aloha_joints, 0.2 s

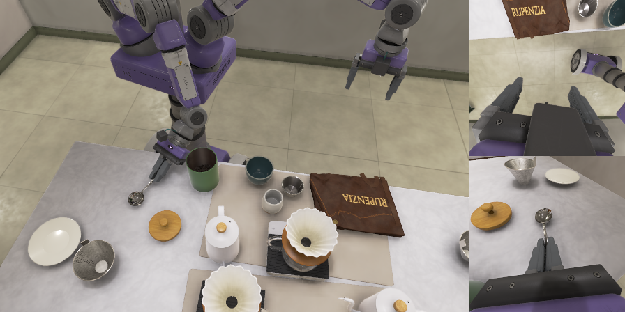R joints -63 84 -13 87 -83 50 -46, 458 177 21, 79 -24 -57, -16 -97 18, 7. L joints 70 16 -12 69 0 76 -81, 111 679 279, 0 0 -100, 0 -100 0, 94. Torso joints 300. Camera 841 607 855, -54 -23 -81, -40 92 0
[1.218, 0.275, -0.214, 1.204, 0.005, 1.322, -1.415, 1.00, -1.102, 1.466, -0.235, 1.518, -1.447, 0.880, -0.801, 0.08, 0.300]

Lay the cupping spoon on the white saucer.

[1.219, 0.275, -0.215, 1.205, 0.005, 1.322, -1.416, 1.00, -1.104, 1.394, -0.217, 1.547, -1.416, 0.890, -0.854, 0.05, 0.300]
